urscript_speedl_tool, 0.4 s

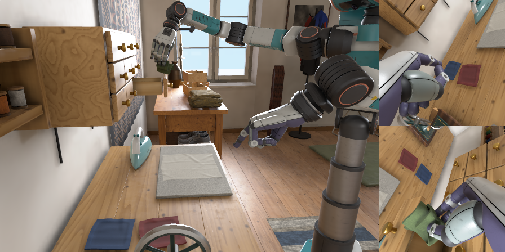R -111 75 1111, -27 95 16, -17 12 -98, 12, tips 19 33 124, 22 60 122, 4 59 124, -12 58 119, -27 76 107. L 158 241 522, -16 99 1, 85 14 -51, 0, tips 33 -78 94, 29 -110 116, 5 -29 74, -8 -26 69, -19 -28 64. Camera 570, 0 31 95, 100 0 0

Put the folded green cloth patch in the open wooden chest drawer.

speedl(in_tool([-0.091, -0.032, 0.075, 0.01, -0.02, -0.07]), a=5) # right
rq_move(253) # right
set_thumb([0.000, 0.000, 0.000]) # right
set_index([0.000, 0.000, 0.000]) # right
set_middle([0.000, 0.000, 0.000]) # right
set_ring([0.000, 0.000, 0.000]) # right
set_little([0.000, 0.000, 0.000]) # right
speedl(in_tool([0.000, 0.000, 0.000, 0.00, 0.00, 0.00]), a=5) # left
rq_move(255) # left
set_thumb([0.000, 0.000, 0.000]) # left
set_index([0.000, 0.000, 0.000]) # left
set_middle([0.000, 0.000, 0.000]) # left
set_ring([0.000, 0.000, 0.000]) # left
set_little([0.000, 0.000, 0.000]) # left
